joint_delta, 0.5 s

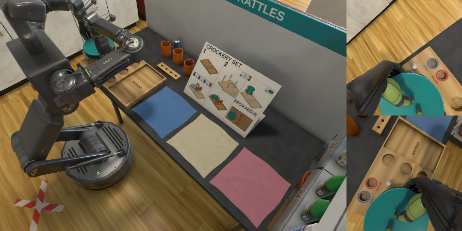R joints 99 7 -85 109 -85 93 19, 348 92 935, 14 62 -77, -3 -78 -63, 66, tips 15 6 125, 21 88 125, 4 88 125, -13 89 121, -28 91 109. L joints 88 65 -71 133 97 -99 162, 350 200 936, 11 -64 -76, 1 -77 64, 66, tips 15 -6 125, 21 -88 126, 4 -88 125, -12 -88 122, -28 -90 109. Torso joints 323. Base. Camera -18 -945 1753, 37 44 -82, 77 -64 0

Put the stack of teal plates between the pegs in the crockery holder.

R489501487506485490504499t500500500i500500500m500497500l500497501 L483501491504479514501499t500501500i500501499m500500500r500503500l500500500 B500500500
